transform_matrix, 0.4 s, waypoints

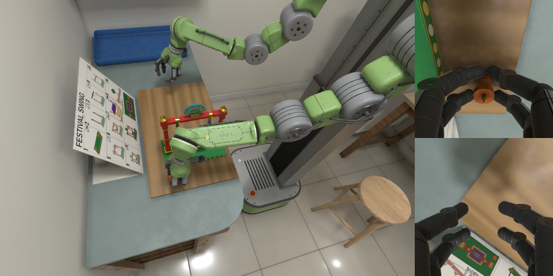R 587 -351 119, 32 -10 -94, -60 75 -28, 35, tips 18 -26 146, 18 25 147, -18 26 147, -18 -26 147. L 637 136 41, 17 0 -98, 0 100 0, 1, tips 18 11 144, 18 -6 143, -18 -19 147, -18 20 146. Base. Camera 658 455 813, -21 -51 -84, -96 26 8
right matrix: -0.734 -0.597 0.325 0.587 -0.653 0.751 -0.096 -0.351 -0.187 -0.283 -0.941 0.119; gripper: 0.035; thumb: 0.018 -0.026 0.146; index: 0.018 0.025 0.147; middle: -0.018 0.026 0.147; ring: -0.018 -0.026 0.147
left matrix: -0.985 0.000 0.173 0.637 0.001 1.000 0.005 0.136 -0.173 0.005 -0.985 0.041; gripper: 0.001; thumb: 0.018 0.011 0.144; index: 0.018 -0.006 0.143; middle: -0.018 -0.019 0.147; ring: -0.018 0.020 0.146
base: 0.000 0.000 0.000

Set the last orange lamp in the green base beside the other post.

right ring: -0.018 -0.026 0.146
left matrix: -0.986 0.000 0.169 0.636 0.000 1.000 -0.003 0.136 -0.169 -0.003 -0.986 0.051; gripper: 0.017; thumb: 0.018 0.017 0.147; index: 0.018 -0.016 0.146; middle: -0.018 -0.016 0.147; ring: -0.018 0.015 0.147
